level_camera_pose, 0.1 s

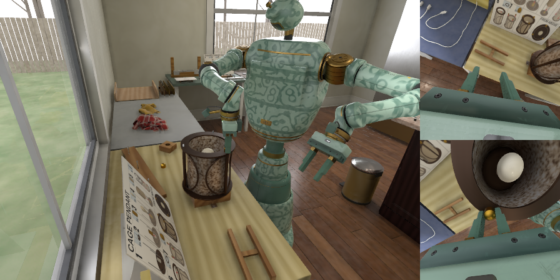R 74 429 786, 0 100 1, 0 -1 100, 24. L 317 415 610, -55 78 -30, -48 0 88, 47. Base. Camera 698, 1 45 89, 100 -2 0
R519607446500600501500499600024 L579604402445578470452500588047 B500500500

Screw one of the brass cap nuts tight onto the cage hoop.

R519607446500600500548499588000
